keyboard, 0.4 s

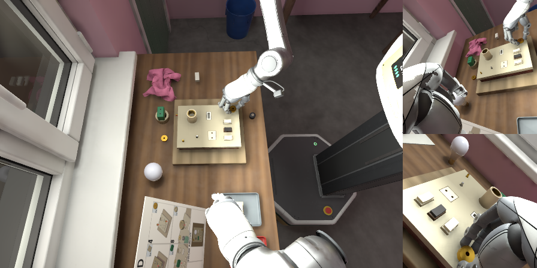R 98 786 419, 0 100 1, -97 0 -26, 18, tips 16 35 133, 26 69 135, 7 69 134, -11 44 68. L 46 582 22, 0 100 0, 51 -1 -86, 73, tips 9 10 133, 16 -111 135, 7 -47 80, -11 -43 71. Base. Camera 871, -3 93 37, 100 3 0

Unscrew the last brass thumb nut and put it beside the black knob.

R> a1 w1 q41 x15 thumb 0 5 -2 index 0 -2 0 middle 0 -1 -1 ring 0 1 -4 L> x1
